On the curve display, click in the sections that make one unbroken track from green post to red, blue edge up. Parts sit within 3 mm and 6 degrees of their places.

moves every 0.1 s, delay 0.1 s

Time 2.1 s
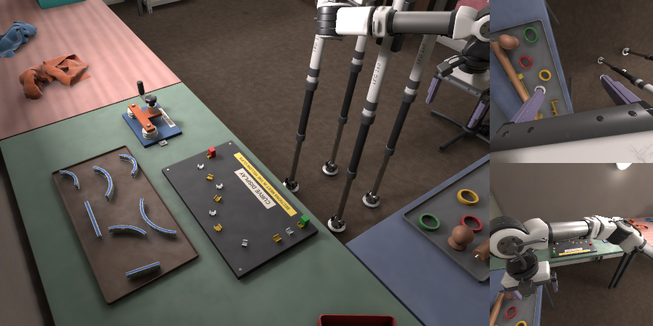C544 R632644448500600500443500582110e562608499

hold
B503500501
B511501504
B521502509
B532503514
B542504517
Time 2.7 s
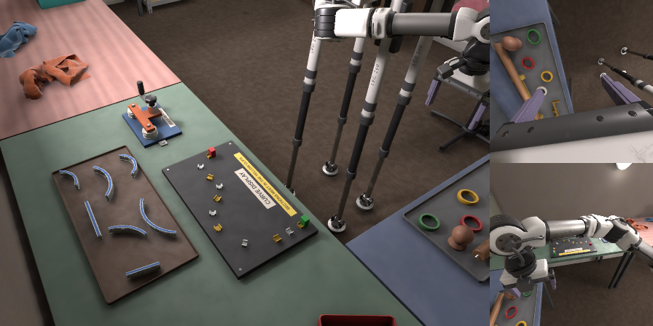C544 R630644443500600500441500581110e559608493

B551505521
B557505524
B562506526
B566506527
B568507528
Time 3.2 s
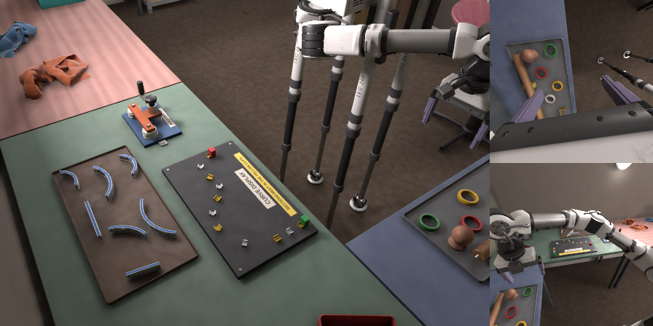C544 R622644423500600500434500575110e546608466

B568507528
B565507527
B561506526
B556505524
B550505521
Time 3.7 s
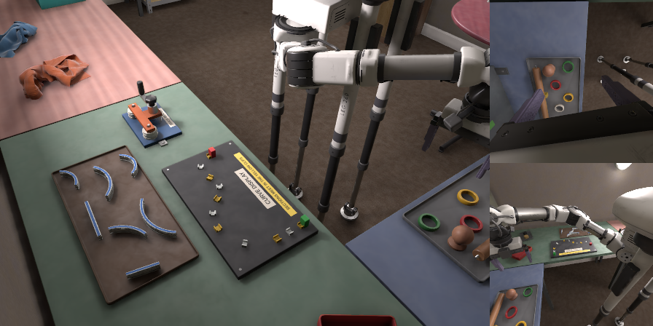C544 R615644400500600500427499568110e536608435

B542504517
B532503513
B522502509
B511501505
hold
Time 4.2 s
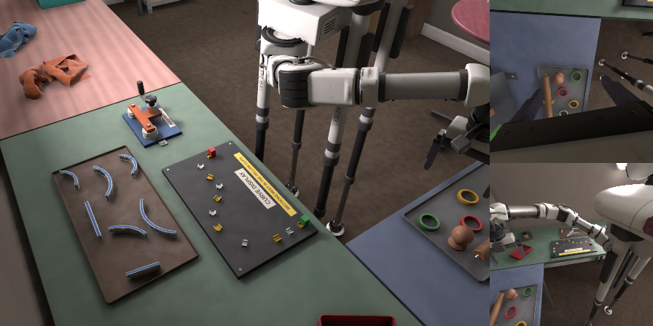C544 R613644389500600501424499565110e532608421

hold
hold
hold
hold
hold
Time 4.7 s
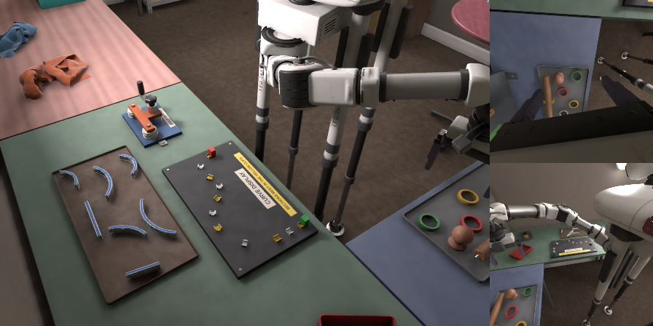C544 R613644389500600500424499565110e532608421

R499500500500500500460
R495500499500500500460
R489500498500501500460
R478500497500502500460
R467501496500502500460
R454501493500503500460
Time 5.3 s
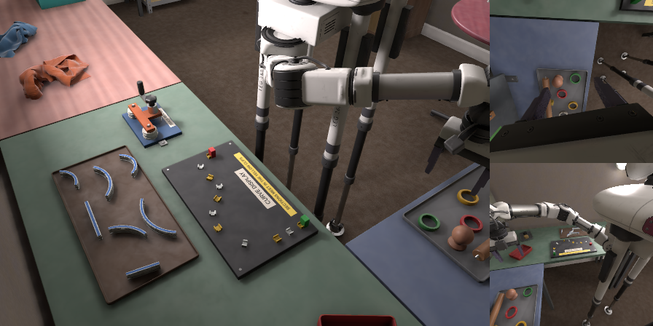C544 R607644388500600500425500566070e524608422

R444502491500504500460
R438502490500504500469
R435502490500505500500
R434502491500505500500
R434503491500505501500
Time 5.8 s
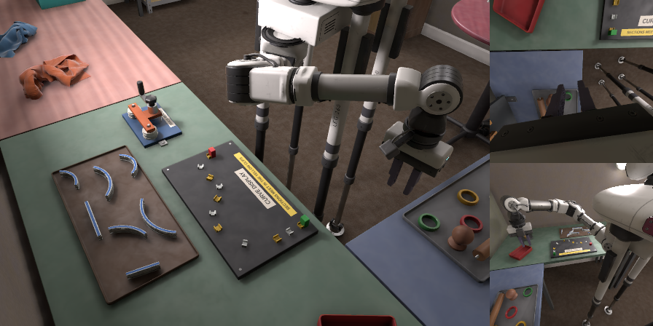C544 R575645384500600500431500572025e496609428

R434503490501506501500
R435504490501506500500
R435504490500506500500
R435504490500506501500
R434505490500506501500
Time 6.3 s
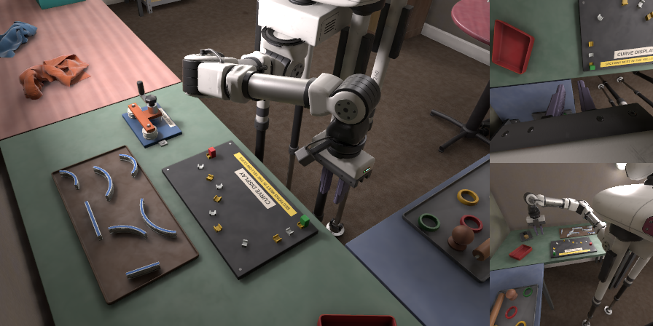C544 R540647379500600500438500579025e475613440

R434506490500505500500
R435506491500505500500
R435507491500506501500
R435509491500506501500
R435510490500506500500
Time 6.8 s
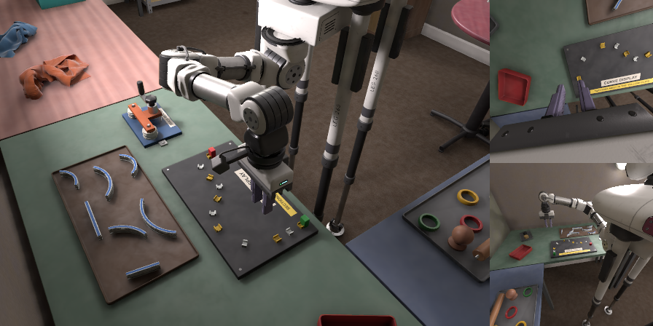C544 R505651375500600500447500585025e462617452

R435511490500506500500
R436512490500506501500
R437515491500505501500
R438518491500505501500
R441523491500505500500
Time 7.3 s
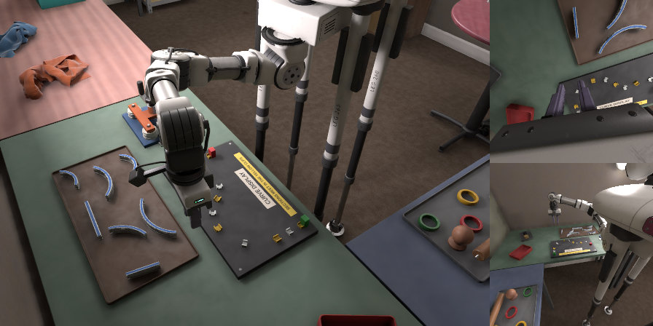C544 R471658370500600501456500590025e457622456

R447526492499504500500
R461529494499503501500
R474528496500503501500
R487522497
R495514498
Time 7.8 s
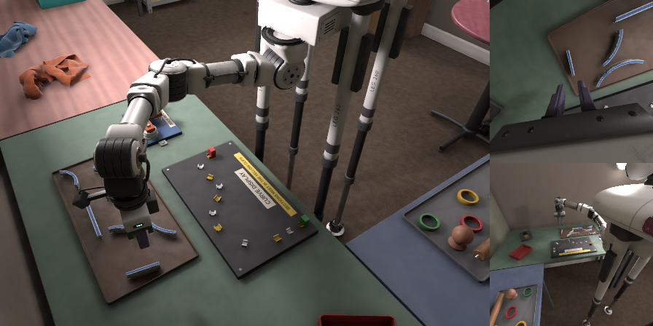C544 R449672368501600501462500593025e456629456

R499507500
hold
hold
R501500499
hold
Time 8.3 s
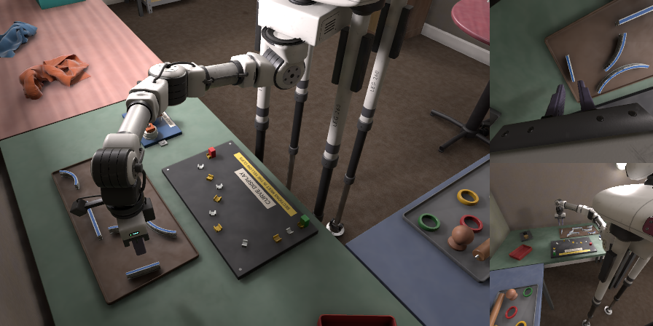C544 R448674367500600500462500593025e456630456

hold
hold
R500503500
R499508500
R498516499
R497523499
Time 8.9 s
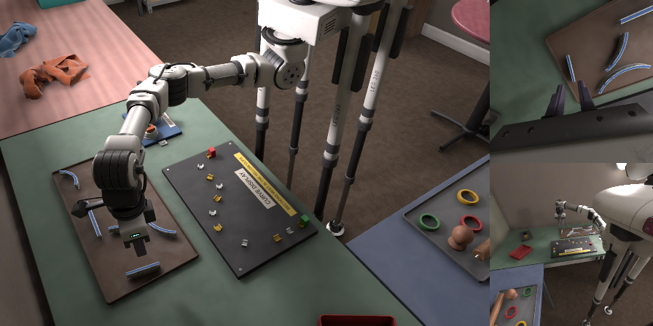C544 R448677367500600500462500593025e455632456

R497531498
R497536498
R498534499
R499528500
R500518500
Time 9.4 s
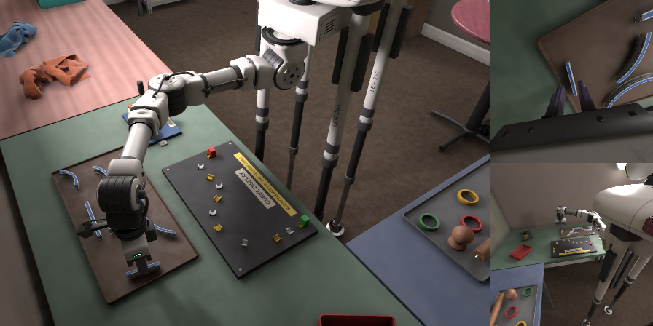C544 R447693367500600500462500592025e454640456

R500511500
hold
hold
hold
hold
hold
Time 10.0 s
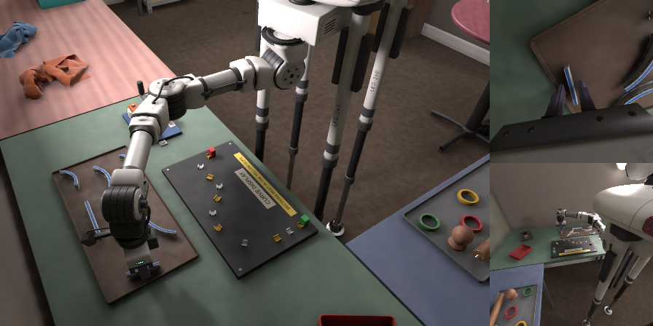C544 R447697367500600500462500592025e454642456

R500500500500499501475
R499501500
hold
R500500500
hold
hold
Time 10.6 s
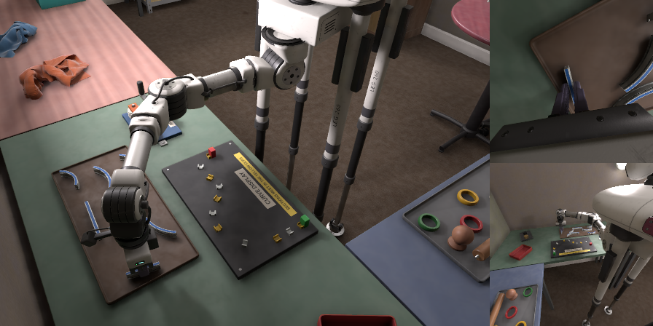C544 R447697367499600500461499592007e454641456

hold
hold
R500496500
R501490500
R504483501
R510478502500499499500
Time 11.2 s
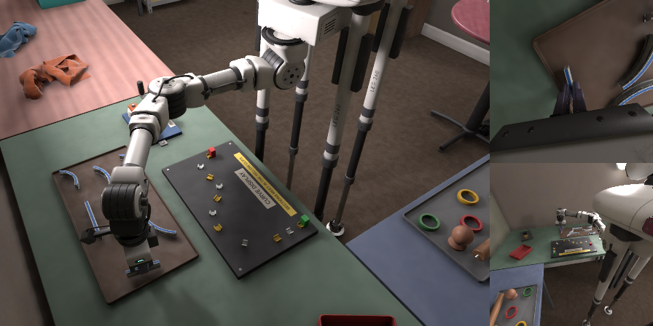C544 R447694367499600500461500592007e454640456

R522476505500498499500
R536478507500498500500
R548482510500497500500
R555485512500496499500
R559489513500496499500
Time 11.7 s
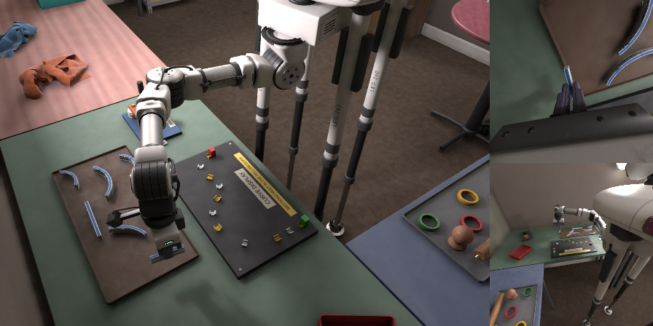C544 R468683371500600500457500590007e453634459

R561491512500496499500
R562493512500496499500
R562495512500496500500e507500489
R562497513500496500500
R561498512501496499500
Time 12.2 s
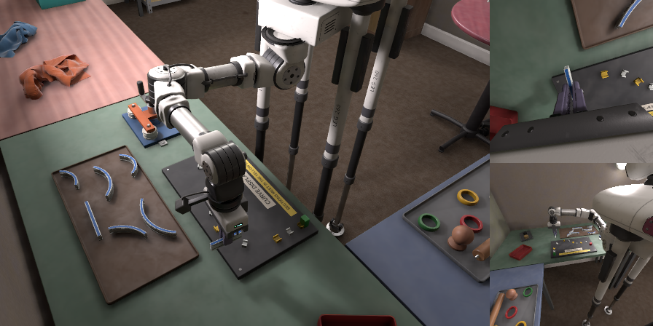C544 R500680377500600499450500587007e456632455

R558500512501496499500
R554502511500496499500
R544503509
R534503507500498500500
R523505505
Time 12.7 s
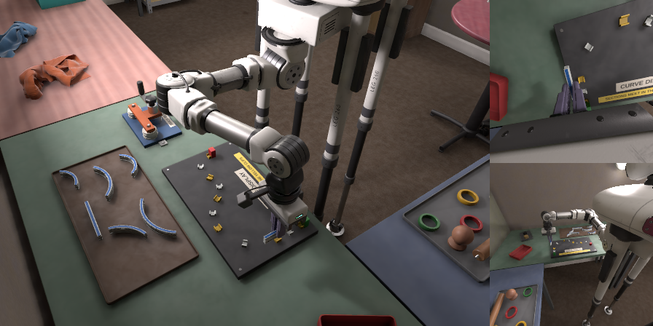C544 R526680382500600500445500584007e463631446

R513505503
R505503501
R501501500
hold
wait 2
R500501504
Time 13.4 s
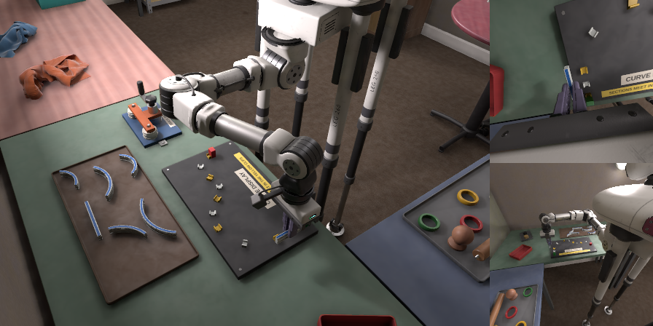C544 R530682383500600500445500583007e464632444

R502502510
R503504518
R505506524501500500500
R504510522
R503513515
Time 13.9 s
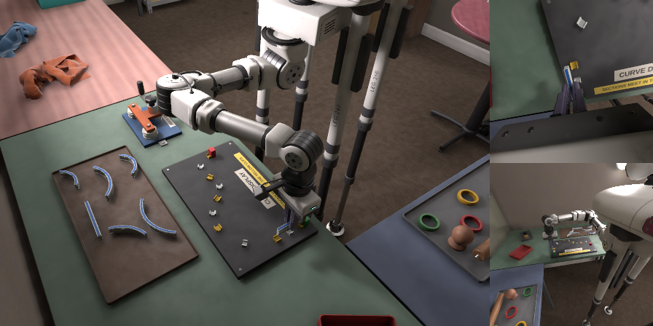C544 R531685392500600500445500583007e461633448

R502514508
R501514503
R500513500
R500513499
R500511500
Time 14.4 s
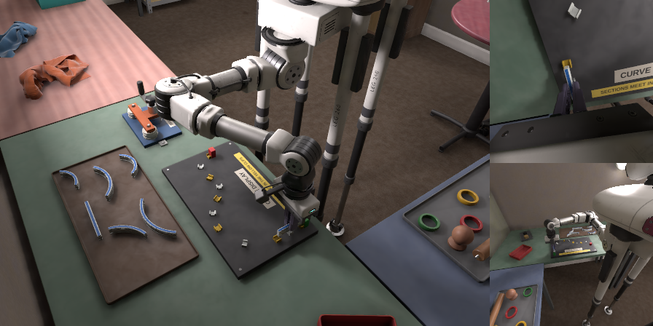C544 R532692394500600501445499584007e460636448

R500509500
hold
R499503499
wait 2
R500501500
R500499500
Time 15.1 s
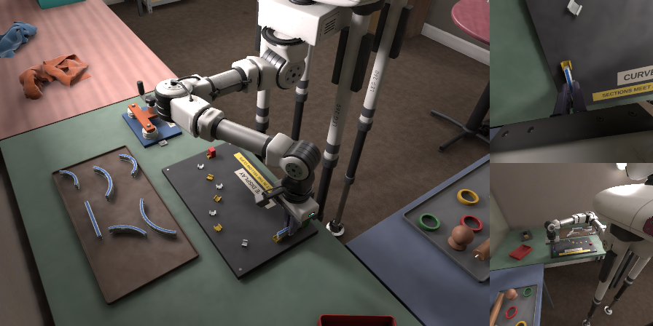C544 R532694394500600500445500583007e460637448

hold
hold
R500499500500500500520
R500500500
hold
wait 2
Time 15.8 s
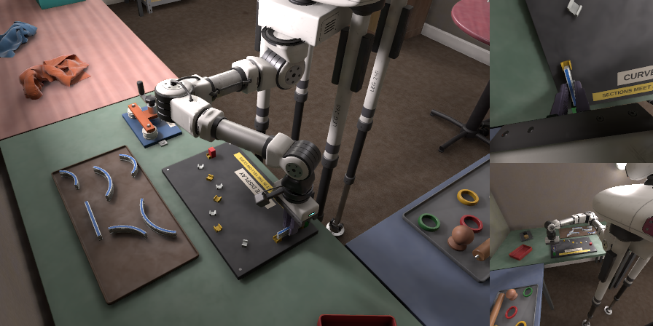C544 R532694394500600500445500583026e460637448

hold
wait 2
R500495500500500500491
R498490500500501500500
R490485500500505500500
R479484500500509500500
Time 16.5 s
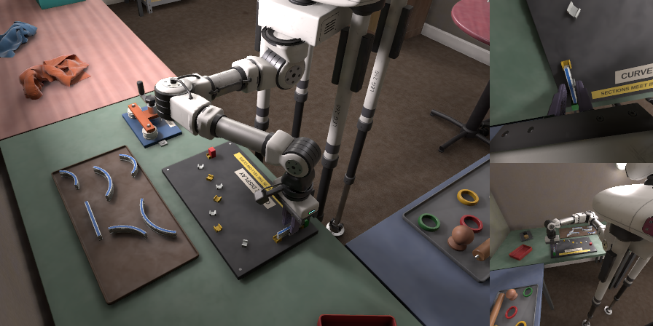C544 R530690394500600500447500585018e459635449

R464485500500515499500
R451487500500521499500
R440489500500527500500
R435492501500530500500
R433494501500532500500e482500538
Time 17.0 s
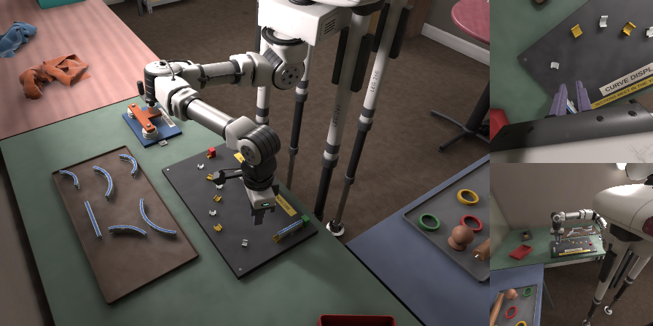C544 R504683395501600500486500599018e449632466

R432495500500533500500
R432497500501533501500
R433498501501533501500
R435500501500530501500
R438501500500527500500
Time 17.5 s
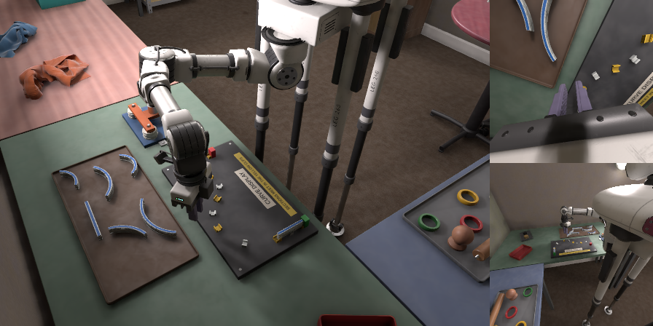C544 R468682395501600501544499590018e444631482

R448503500500522500500
R460504500500516501500
R474505500500510501500
R485506500500506501500
R493504500
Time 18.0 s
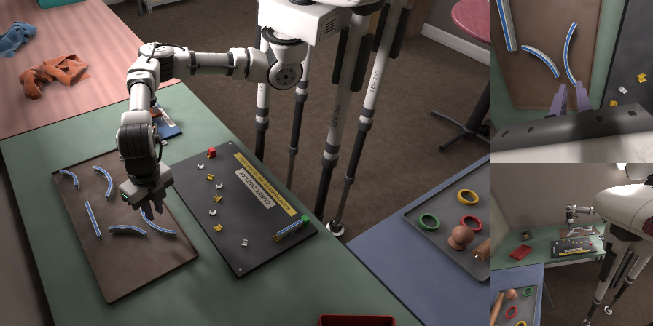C544 R449684396501600501567499574018e443632485

hold
hold
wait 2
R498502502
R496506504
R493513506499501500500
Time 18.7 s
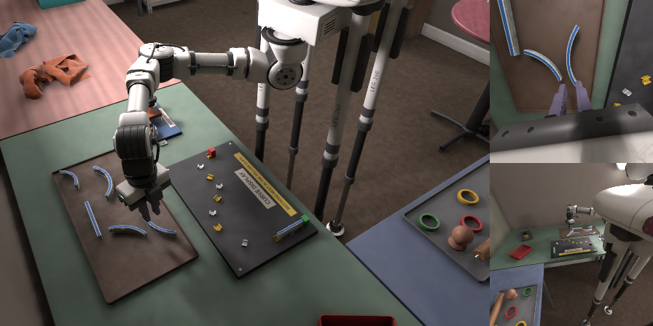C544 R447685397500600501567500574018e443633486

R491519507
R493523506
R496524503
R499519501
R500512500
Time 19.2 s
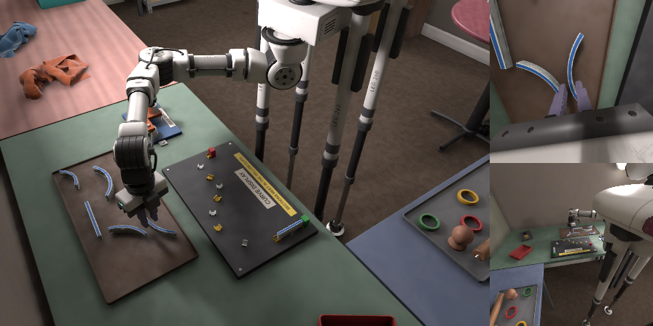C544 R445697399500600500568500573018e442638489

R500505500
hold
hold
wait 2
R500500500500499500482
R500500501501499499500
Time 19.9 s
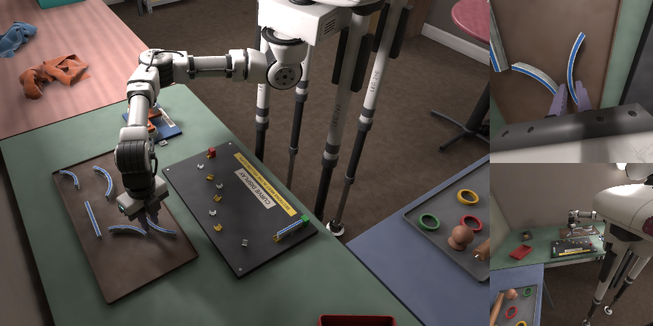C544 R445698399500600500568500574018e442639489

hold
R500500500500500500500
hold
hold
hold
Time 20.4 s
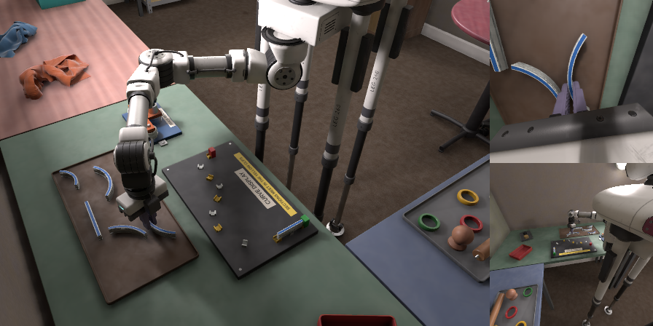C544 R445698399501600500567499574007e442639489

hold
R500496500
R501490500
R503481499500498500500
R508475496500495500500
R521474490500492500500
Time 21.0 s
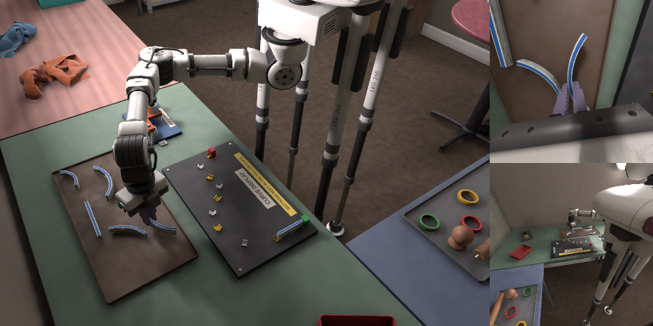C544 R446691398501600500565500576007e442635488

R535476485500489500500
R546480480500485501500
R552484477500482500500e510495467
R555489476500481500500
R556493476500482500500
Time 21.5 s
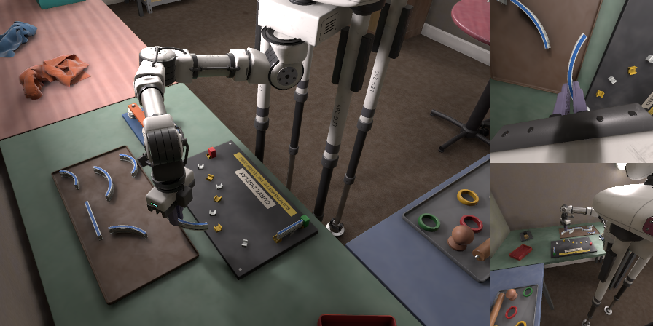C544 R470681388500600500541500591007e447631474

R554496477500483500500
R550499478500485499500
R541502482500488499500
R532504486500491500500
R521505491500495500500
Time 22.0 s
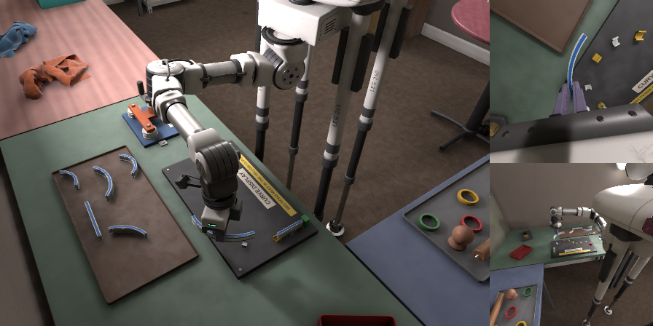C544 R494681377500600501517499599007e455630457

R511506495500497500500
R504504498
hold
hold
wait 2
R503500504
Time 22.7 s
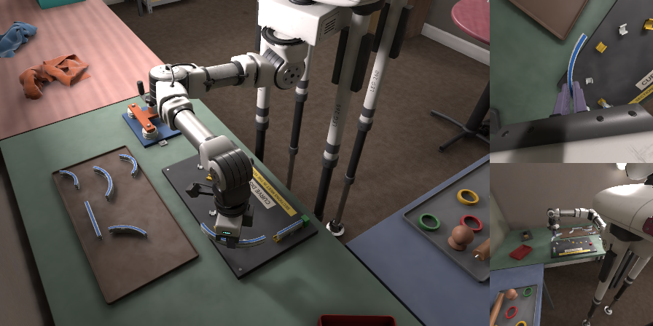C544 R497682375500600501514499599007e456631455

R507501509
R513503514500499500500
R517506518500498499500
R517508518500498499500
R513510515500498500500
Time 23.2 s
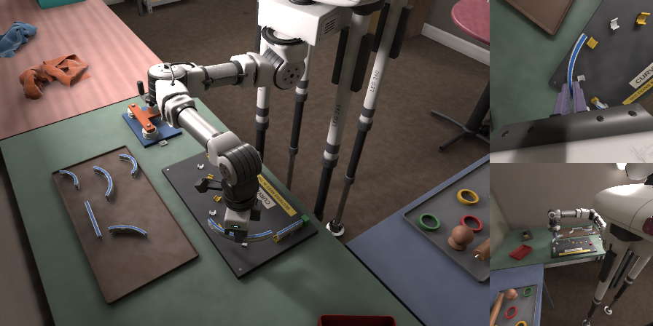C544 R503684382500600500513500599007e454632458

R507513508
R502515502
R500514500
R500513500
R500511500
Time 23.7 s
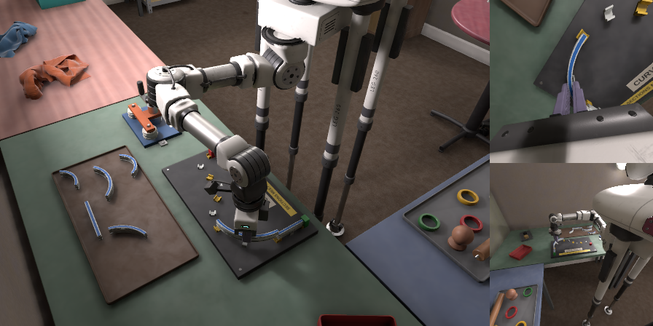C544 R506691385500600500511500599007e453635458

R500509500
R500505500
R500503500
R500502500
hold
